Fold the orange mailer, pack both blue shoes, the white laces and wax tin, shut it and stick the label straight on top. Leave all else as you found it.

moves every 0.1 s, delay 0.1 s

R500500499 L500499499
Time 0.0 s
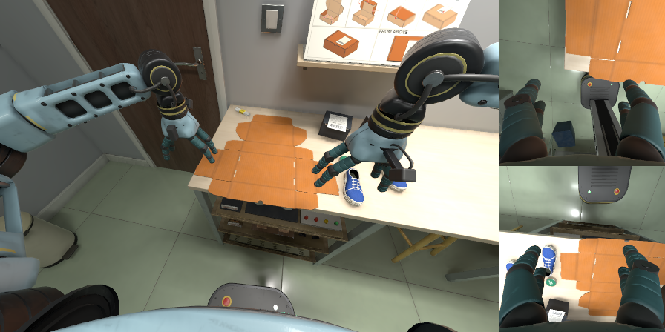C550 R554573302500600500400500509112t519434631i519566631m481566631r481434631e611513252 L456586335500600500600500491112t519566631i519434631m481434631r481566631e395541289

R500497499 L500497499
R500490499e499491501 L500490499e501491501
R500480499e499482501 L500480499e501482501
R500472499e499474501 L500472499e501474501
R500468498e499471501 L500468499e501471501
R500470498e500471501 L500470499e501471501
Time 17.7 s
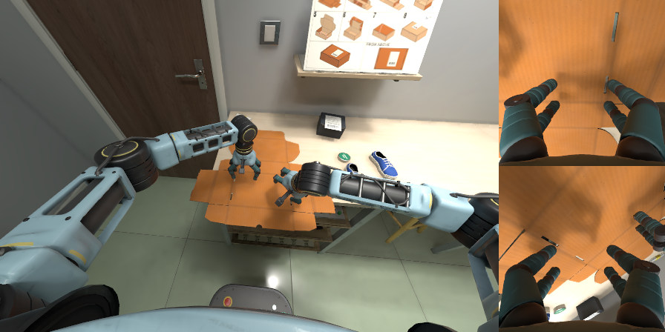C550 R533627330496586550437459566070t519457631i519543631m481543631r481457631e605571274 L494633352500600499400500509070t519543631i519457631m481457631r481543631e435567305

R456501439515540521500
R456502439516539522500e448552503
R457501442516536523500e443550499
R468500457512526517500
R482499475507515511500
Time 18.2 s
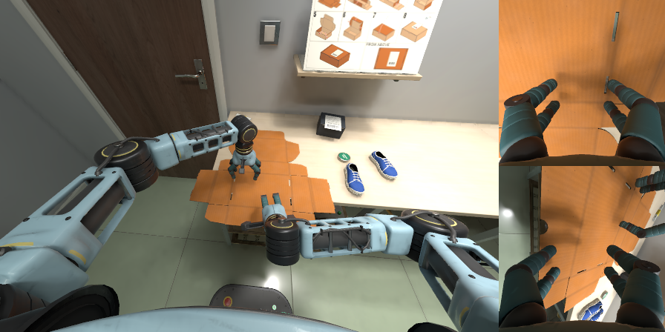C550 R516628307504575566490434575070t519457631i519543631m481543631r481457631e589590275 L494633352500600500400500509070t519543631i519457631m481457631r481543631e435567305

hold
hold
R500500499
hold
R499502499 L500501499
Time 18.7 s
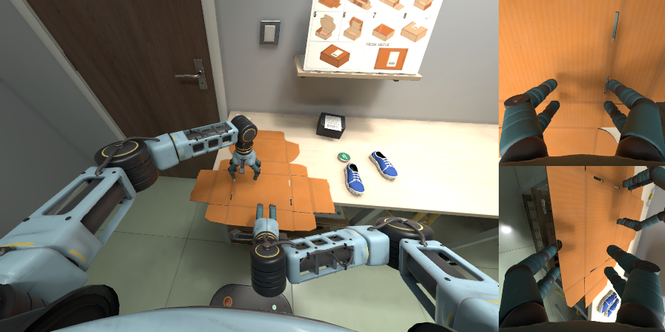C550 R511628301506571570507430571070t519457631i519543631m481543631r481457631e583595274 L494633352500600500400500509070t519543631i519457631m481457631r481543631e435567305

R497514501 L502508501
R495526504501501499500 L503516502501501500500
R496530514 L504520503
R497523522 L504518502
R499503523499500500500e502493506 L503512501
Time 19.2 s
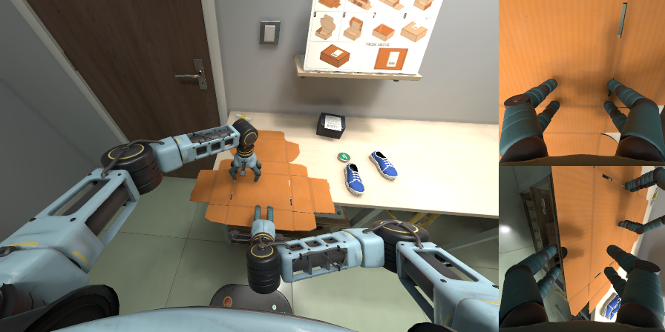C550 R510635304508570571507429570070t519457631i519543631m481543631r481457631e582597273 L495638353500600500400500510070t519543631i519457631m481457631r481543631e437568305

R500482520e503488510
R501467519498500501500e503485513 Li500498500
R502461521498500501500 Lm500498500
R502462528498500501500t500505500i500496500m500496500r500506500 Lr500499500
R503465534t500511500i500488499m500488499r500515500 Li500497500
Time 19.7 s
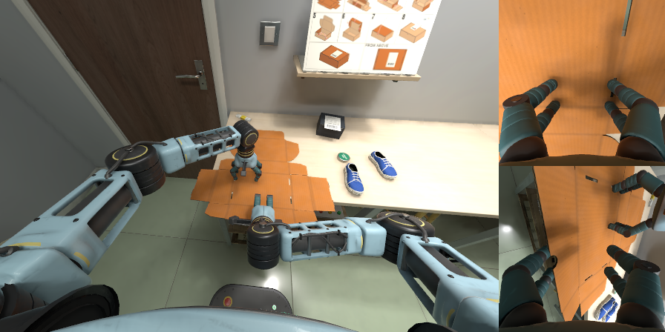C550 R510628312507572569507431572075t519452631i519543631m481543631r481452631e582594277 L496639355500600501400500509069t518543631i519458631m481458631r481544631e439569306

R506474540499500500500t500517500i500479498m500479498r500524499
R509483544499500500500t500515500i500482498m500482498r500523499 Li500497501m500498500
R513494545498500500500t500511499i500489498m500489498r500517498
R514501544t500509499i500496499m500496499r500510498e510489503 Lr500498501
R513507538499500501500t500508499i500498500m500498500r500509499e509492501
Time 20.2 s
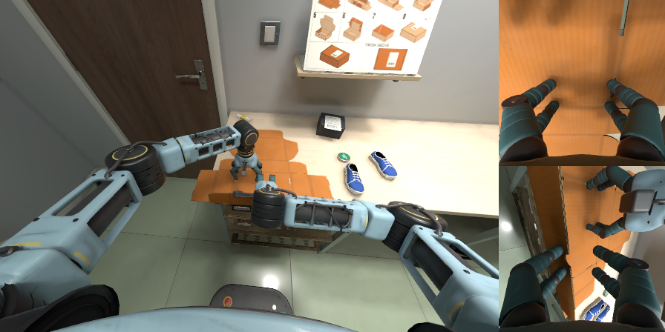C550 R513620326507575566507434574040t519466631i519523629m481523629r481468631e584588280 L496638355501600501400501509071t518543631i519456631m481456631r481544631e439569305

R511510530t500506500i500501501m500501501r500504500e507494500 Lm500501500
R508509520t500493500i500516502m500516502r500489501 Lm500501500
R505506510499498500500t500490501i500519502m500519502r500485501 Lt500502500i500502501
R503503500492488499500t499485501i500518501m500518501r500485501
R501502493485476498500t499488500r500491500 Li500503501
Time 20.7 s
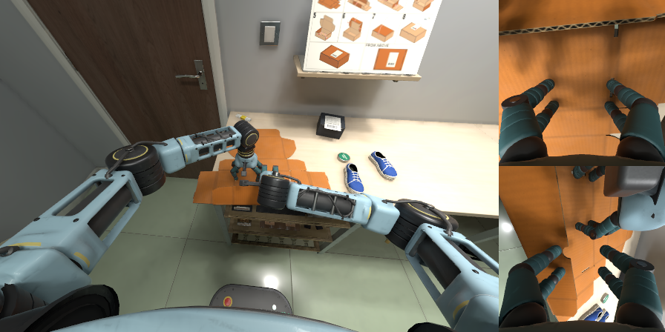C550 R516623336506576565506435576058t519462631i519536631m481536631r481463631e587586280 L496639355500600501400500509072t518542631i519454631m481456631r481544631e439569305

R501501488481466497500t499491500 Li500504501m500501500
R501500485481460496500t500496500 Lr500497501
R503499483484457495500t500502500r500497500 Li500505501
R504498481487455496500t500505500r500497500 Lt501503500
R507497479491453497500 Li500506501
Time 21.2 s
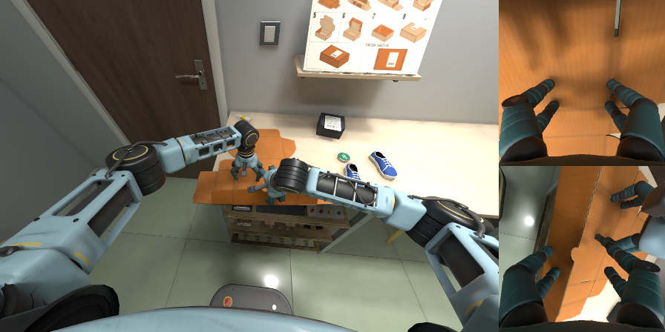C550 R516624330485589544466454582074t518453631i519543631m481543631r481457631e595581279 L496639355500600501400500509072t518543631i519454631m481457631r481544631e439569305

R509496476495452500500r500499500e529482485
R513495474499452503500 Lr500496501
R517494472502453506500 Li500507500
R522494470505455512500
R527494470507458517500 Lt500502499r500495501
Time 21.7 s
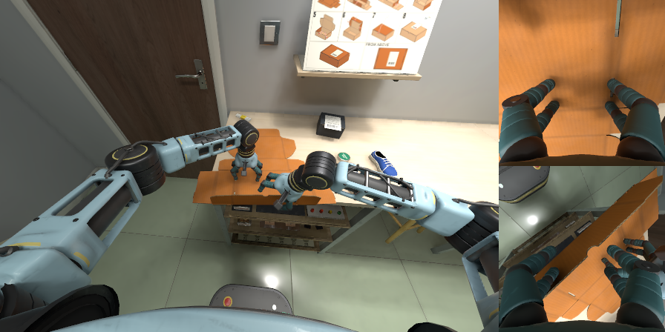C550 R520622320463590523424456549071t518457631i519543631m481543631r481456631e606574272 L496638354500600501400500509072t519543631i519455631m481457631r481545631e439569305

R535494470509464526500 Li500507500
R541495470510471533500r500501500 L498507497499501500500t499502500i500508501r500494501
R546498472512486537500
R547503475512500537500 Li500508501
R538505483510508529500 L497508498i500508501r500493501
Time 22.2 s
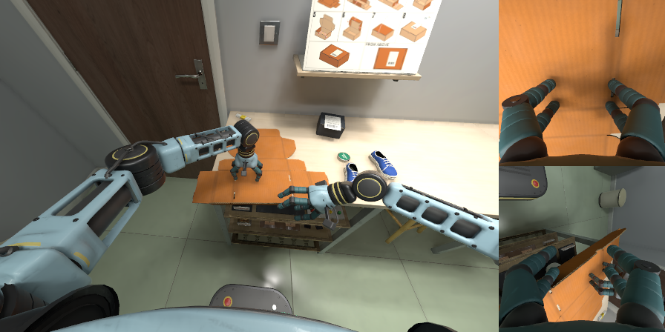C550 R533620308426566510435425511071t518457631i519543631m481543631r481456631e621569248 L496638354500600501400500510072t518544631i519456631m481457631r481545631e438569305

R528506490507510519500 Lt500501500m500499500r500492501
R518505494504508512500
R512505495502507509500
R509504495502506508500 Lt500501500i500509501r500491501
R509504495502505507500
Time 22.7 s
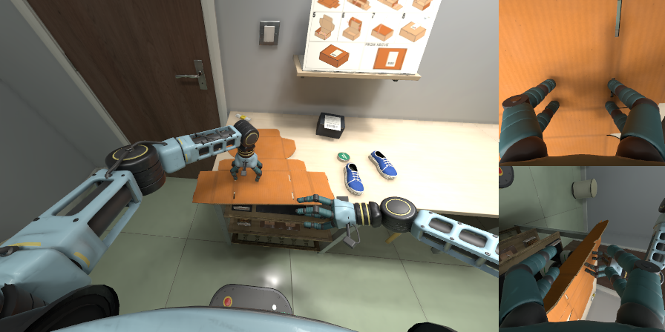C550 R543622304414545524457410510071t518457631i519543631m481543631r481456631e625563234 L496638355500600501401500510072t518544631i519455631m481457631r481545631e438569306

R509504495502505507500 Lt500501500
R507504496501505508500 Lr500491501
R505504496501504508500e499508489 Li500510500r500490500
R507503497501504508500e497515484
R508499508501501506500e495525485 Lt500501500i500511500
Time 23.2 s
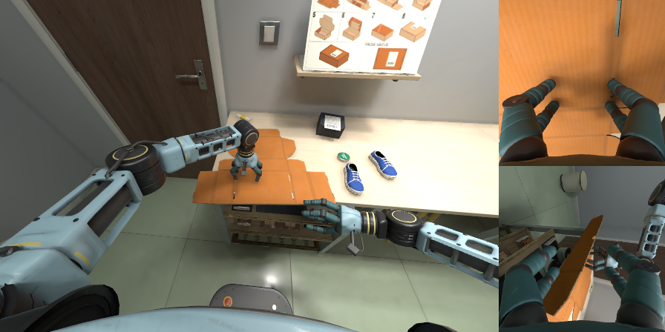C550 R546623303411535530467406511071t518457631i519543631m481543631r481456631e626562231 L496638355500600501401500510072t518544631i519455631m481456631r481545631e438569306

R510493523501498503500e492532495
R503487537501492501500 Lt500501500r500490501
R494485544500488500500 Lm500501500r500490501
R484486546500485499500 Li500511501r500489501
R477488545500485499500
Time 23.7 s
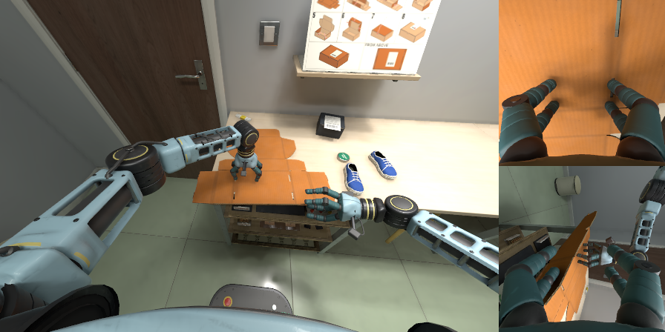C550 R547620313408530524471405507071t518457631i519543631m481543631r481456631e622575231 L496639355500600501400500510071t518543631i519456631m481456631r481544631e438569306

R470490543500487499500
R466492541500491499500
R462494528500494499500r500503501 L498508498t501500500
R458497510r500505501
R455502493t500502500r500507501e492508507 Lt500498500i500505501r500485500
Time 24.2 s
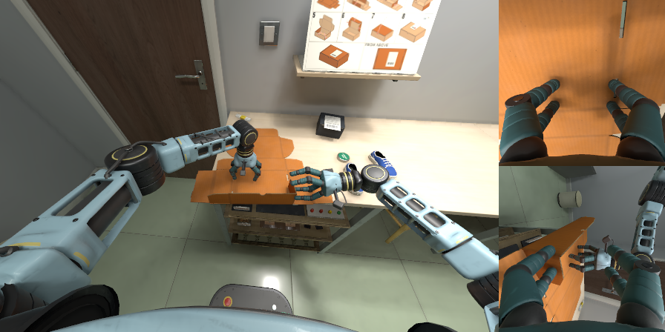C550 R537617327406532510468405504073t519454631i519543631m481543631r481451631e612588249 L495638355500600501400500510066t519547631i519464631m481457631r481547631e438569306

R456508481r500508501 Li500497501m500503500r500493500
R464512476r500509501 Lt499493500i500493501m500508500r500492500
R473514477t499503501r500508500 Lt500495500i500489501m500505500r500495500
R485510483 Lt500497500i500488501m500503500r500497500
Li500487501m500502500
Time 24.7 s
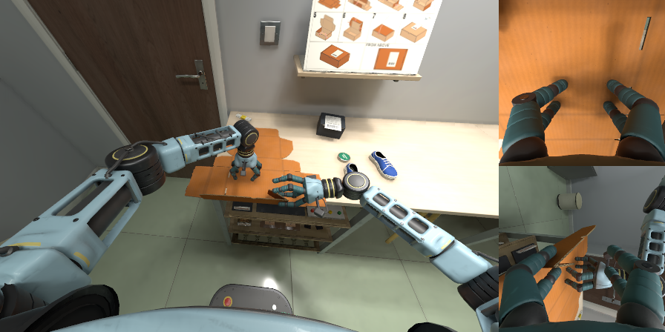C550 R524620321406532509468405503070t519457631i519543631m481543631r481460631e611590249 L496638355500600501401500510054t519543631i519472630m481459631r481542631e439569306

R506497506500500501500r500500499 Lt500499500m500501500r500498500
R519488521r500498500 Li500489501r500499500
R534485527t500500499r500497500 Lm500500501
R546487525t500500499r500497500 L500507498
R552493517500501499500t500499499r500497500e509486500 L501499488t500501501m500499501
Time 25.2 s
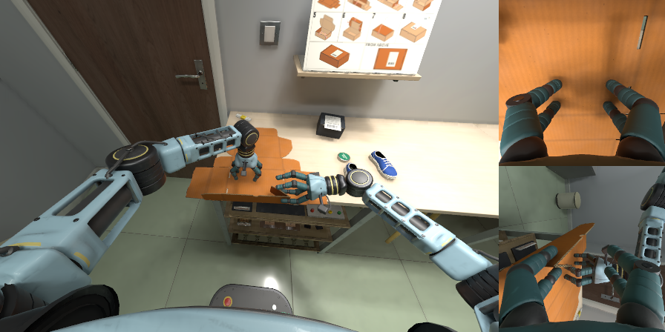C550 R529618325405531509469405503069t518458631i519543631m481543631r481460631e610590250 L496638355500600500400500510061t519541630i519464630m481459631r481541631e439569306

R554497510500501497500r500497500 L504489475i500495501
R549499517500501495500 L508486458m500499500r500501500e479493500
R541499529500500492500 L511485446t500501500i500497500m500498500r500502500
R533499541499500491500 L511493444t500501500
R529499550499500490500 L510503450
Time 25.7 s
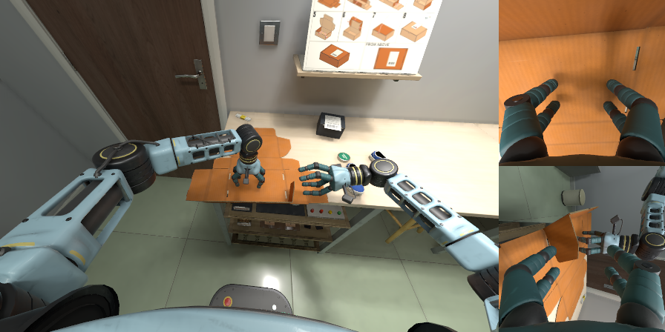C550 R548617332407536510464407503070t518457631i519543631m481543631r481457631e613586251 L499635342500600501401500510068t519543631i519458631m481457631r481542631e433568305

R528499553499500489500 L507512465
R528499554499500489500 L504517479
R527499552499500489500 L501515490
R525498549499500490500 L499510495
R520498540499500491500
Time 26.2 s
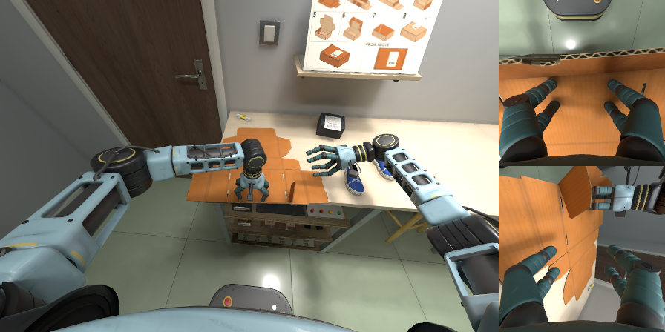C550 R560617353412547509453412504070t518457631i519543631m481543631r481457631e603582270 L501639331500600501401500510070t518544631i519457631m481457631r481543631e431570304

R512498526
R504499512 Li500499500
hold
hold
hold
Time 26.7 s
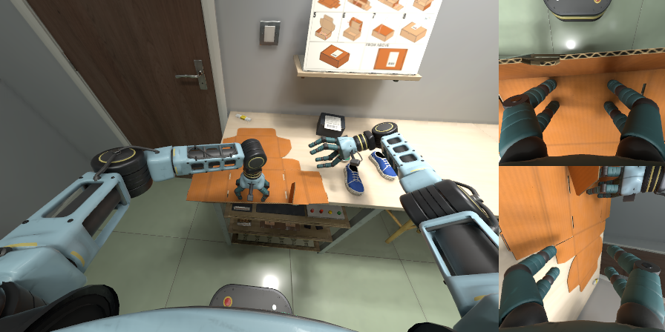C550 R565617361415553508448415505070t518457631i519543631m481543631r481457631e591574284 L501639331500600501401500510070t518543631i519457631m481457631r481543631e431570304

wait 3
R498500499 Lr500501501
hold
Li500499501
Lt501499500
hold
hold
L499503497500498500500r500502500
L500500497500496500500
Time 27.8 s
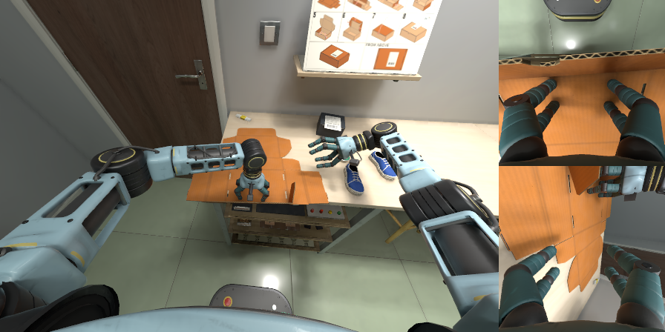C550 R565617362416553509447415505070t518457631i519543631m481543631r481457631e591574284 L501639331500600501401500510070t519543631i519457631m481457631r481543631e431570304

L503499496500495500500
R498499498 L505499495500495500500i500498500
R496499497 L504499492t499500500
R494499497 L501499489500499500500r500499500
R492499497 L498499487500502500500
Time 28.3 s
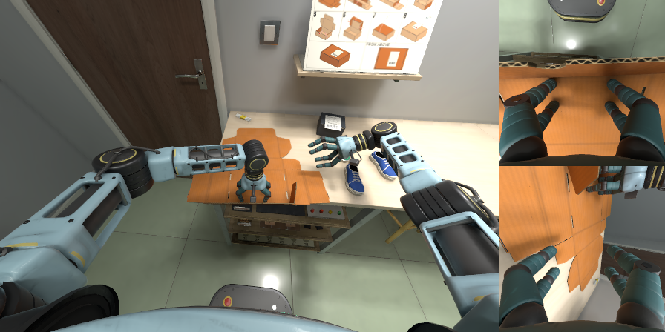C550 R564617361416553508447415505070t518457631i519543631m481543631r481457631e591574283 L503638329500600501400500505070t519543631i519456631m481456631r481544631e431570304

R491499497 L496499487500503500500i500500499
R491499496 L496500487500504500500i500501500
R491499497 L496500489500504500500
R491499497 L493498497
R491499497 L489496507
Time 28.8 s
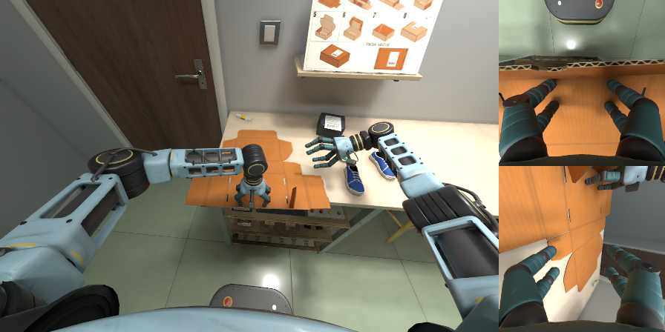C550 R561617361416553509447415505070t518457631i519543631m481543631r481457631e593576282 L502638325500600501400500509070t518543631i519456631m481456631r481544631e429571303

L485495516
L485497519e494493501
R497499498 L488504515
L492511509
L496511504
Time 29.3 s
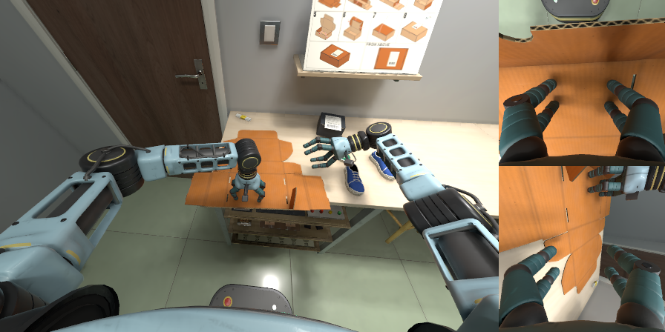C550 R560617361416553508447415505070t518457631i519543631m481543631r481457631e594577281 L497638330500600500400500510070t518543631i519457631m481456631r481544631e427569303

hold
Lt500501500
Lm500501500
hold
hold
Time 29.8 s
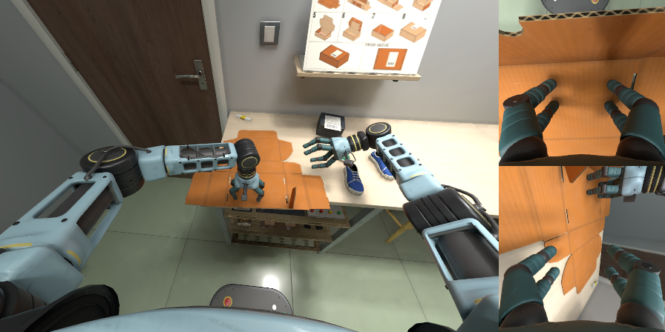C550 R559617361416553509447415505070t518457631i519543631m481543631r481457631e593577282 L497638332500600501400500510070t518543631i519457631m481456631r481544631e427569304

hold
Lm500501500
R499500501 Lt501501501
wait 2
Lr500499501
R499500500
hold
Lt500502500
hold
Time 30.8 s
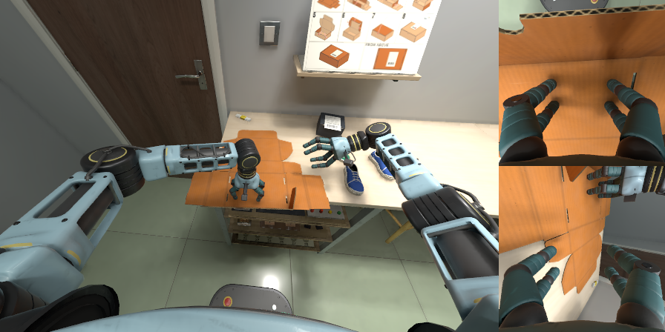C550 R559617361416553509447415505070t518457631i519543631m481543631r481457631e593577282 L497638332499600501401499510070t519543631i519457631m481457631r481544631e427569304

R498502500502499499500 L498507499502499499500r500498500
R497506501507498499500 L499507498506497498500
R496510501511497498500 L499507497510496498500t499502500
R495513502514497498500 L500508496513495498500
R494514502515496498500e503506493 L500508495514496497500
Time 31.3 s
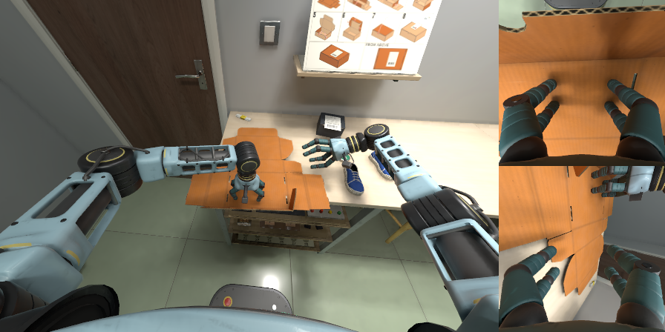C550 R559619362416553511446416498070t518457631i519543631m481543631r481457631e593578281 L497639331500600508400500508071t518544631i519457631m481457631r481544631e426569304

R493516502515497498500e503508495 L500508496515497497500t500501500
R490516503512497498500 L499508497512498498500i500499500
R485516503
R479512504 Lt501499500
R474508503 L499507499501499499500
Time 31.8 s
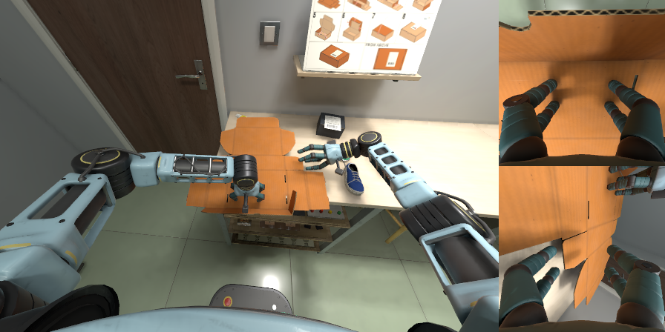C550 R555625363417553516445419482070t518457631i519543631m481543631r481457631e593581280 L497639331502597524400501505071t518545631i519458631m481457631r481544631e423569303

R475496500500500502500
R479479495500499505500 Lt501498500i500498500
R482465491500499508500
R480457490501498510500 Lm500501501r500498501
R472460490500497511500t500500501
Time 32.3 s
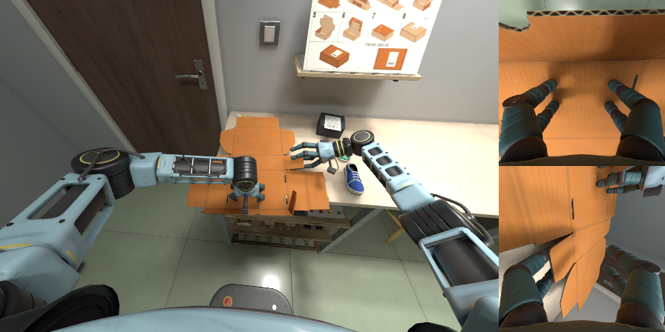C550 R547620362414549516449416481071t518456630i519543631m481543631r481456631e593583278 L497639331502597525400501505071t519544631i519457631m481457631r481544631e423570303

R463466492500497512500 Lr500497501
R456478496500496512500 Lt500497501
R451491499501497512500r500502500e482508507
R452506503501498510500t501502500e475509511
R455519506500499506500r500501500e471508512 Lt500497500i500500501
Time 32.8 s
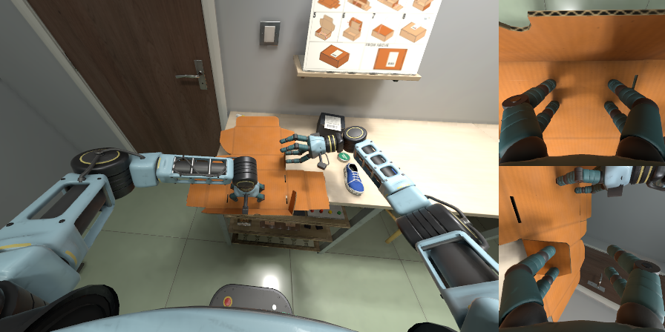C550 R532609360407535512463410479072t518455631i519543631m481543631r481456631e593585277 L497639331502597526400501505072t519544631i519456631m481457631r481543631e423570303

R464527508 Li500501500
R473529508t500502500
R483524506500500500500t500501500 Lm500501500
Lr500498500
R502499500
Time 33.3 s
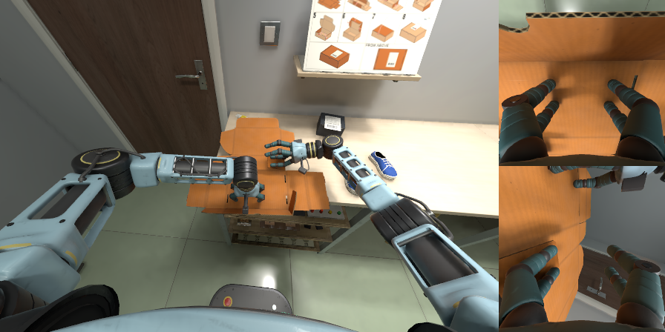C550 R520619363406531511467408479069t519458631i519543631m481543631r481457631e582588282 L497639331502597525400501505072t519544631i519456631m481456631r481543631e423570303

R513481495t499499500
R526471493499500499500 L500506500497500499500t500497501i500502501
R538472494497500498500t499498500 L500506501493500500500
R545481500493501497500 L500506502489500500500i500503501
R547493508489501496500t500499500 L500506502486500501500
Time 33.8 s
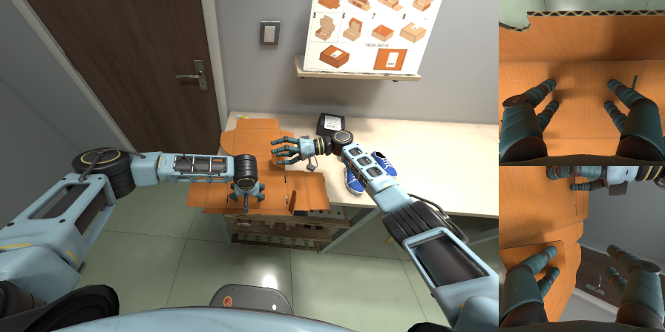C550 R528612361406533511465408480070t518457631i519543631m481543631r481457631e587587280 L497639331501598521400500505072t519544631i519456631m481456631r481543631e423570303

R543499514485502496500 L500506502485500501500i500503500
R534497517483503497500 L500506502485500501500t500496500
R527495507485503498500 L500506501487500500500
R523496488489502497500 Li500503500
R522499470494500495500e539510472 Lr500499500
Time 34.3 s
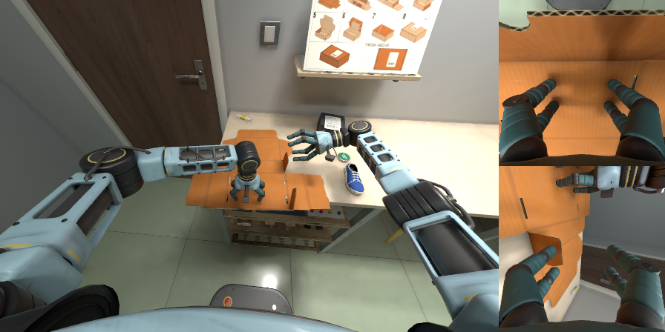C550 R543610365408538507462408499071t518457631i519543631m481543631r481457631e585577286 L497639331500600503400500505071t519544631i519456631m481456631r481543631e427570303

R524501454497499494500e554515456 Li500503500m500502500r500499500
R525502443498498493500e557510447
R526505436498498493500
R525506433499498492500
R525509432499498492500
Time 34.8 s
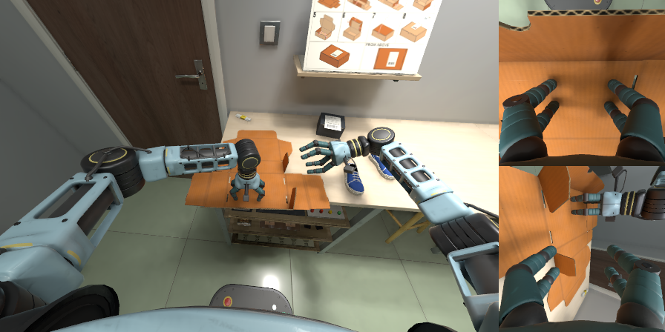C550 R553611347412547505453412502071t518457631i519543631m481543631r481457631e604581270 L497639331500600501400500505071t519544631i519457631m481457631r481543631e427570304

R523512432499498493500
R521515432499498494500
R519518433499498494500e531471444 Lm500502501r500499501
R518520433499499494500
R518521433499499494500 Lt499495500
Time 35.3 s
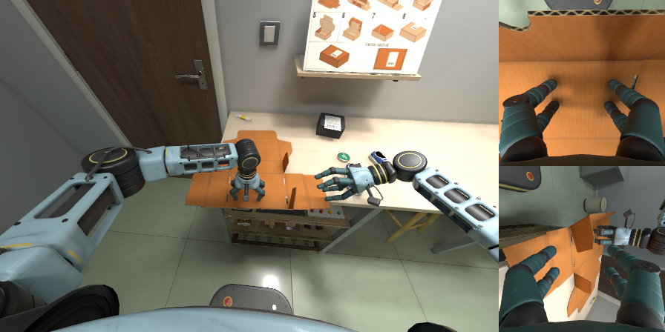C550 R562616321417555504445417502071t518457631i519543631m481543631r481457631e619576246 L497639331500600501400500505070t519544631i519457631m481457631r481543631e427570304

R513517447 Li500501501
R508510466499499497500
L499507499499500500500
Lt500497500m500501500
hold
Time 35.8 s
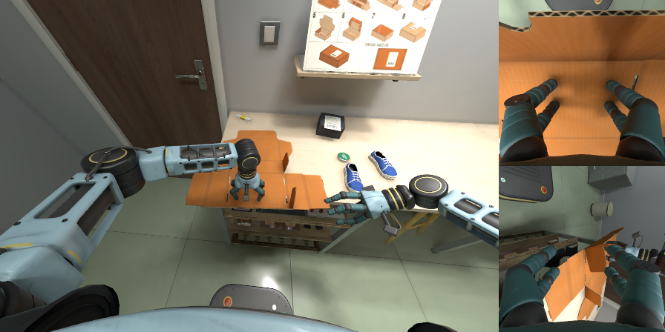C550 R566621305420559503441420503071t518457631i519543631m481543631r481457631e626563233 L497638332500600501400500505067t518541631i519458631m481457631r481544631e427570304

Lt501499500r500498500
Li500499500
R498512501500499501500 Lt501500501
R498529501501499503500 Lt500501501
R497543505501499505500 Lt500502501
R496548510501499505500 Lr500497501
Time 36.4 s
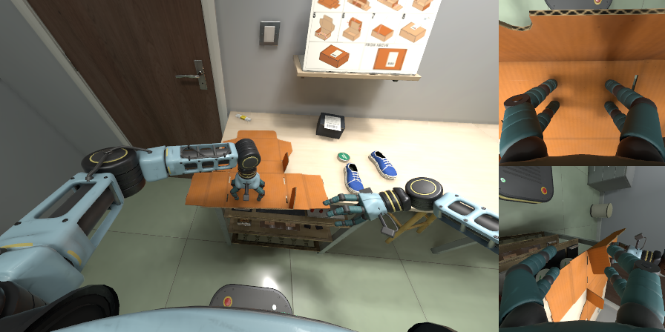C550 R566626305418558503442418502071t518457631i519543631m481543631r481457631e625565234 L497638332500600501400500505066t518540631i519458631m481457631r481544631e427570304

R495540522 Lt501503500
R493526534500500502500 Li500498500m500500501
R489509534 Lt501504500m500499500
R485495525
R484478514 Lt500504500
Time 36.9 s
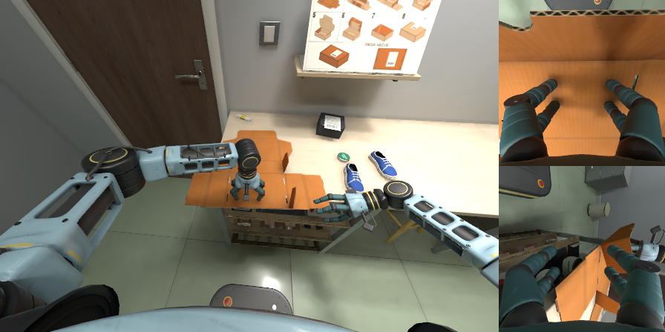C550 R564638315416554502446416501071t518457631i519543631m481543631r481457631e619580242 L497638332500600501400500505068t519541631i519458631m481457631r481543631e427570304

R486462509
R490453514500500503500 Lt500504500i500498500r500498500
R492453523500500509500e497497515
R490455524500500515500 Li500498500
R486455518501500520500
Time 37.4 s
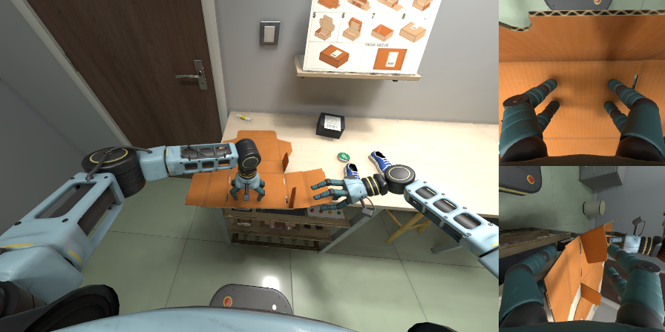C550 R560624321414550502450414502071t518457631i519543631m481543631r481455631e618579245 L497638332500600501400499505071t519544631i519457631m481457631r481543631e427570304

R478456509501500523500 Lt499502500
R469458504502500524500r500503501
R461463502501500521500 Lt499501500
R455469501501500516500r500504501
R456477501501500510500t500501500r500504500e493508506 Lm500499501
